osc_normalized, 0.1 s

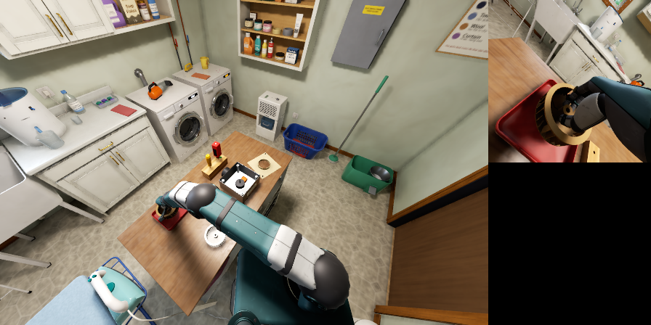R 370 633 71, 0 -1 -100, 46 89 -1, 15, tips 15 34 123, 23 64 125, 7 63 124. Base. Camera 16 178 955, 63 4 -78, 6 -100 0

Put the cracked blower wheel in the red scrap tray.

[0.000, 0.001, -0.030, 0.006, 0.001, 0.003, 0.99, 0.000, 0.000, 0.000, 0.000, 0.000, 0.000, 0.000, 0.000, 0.000, 0.000, 0.000, 0.000]
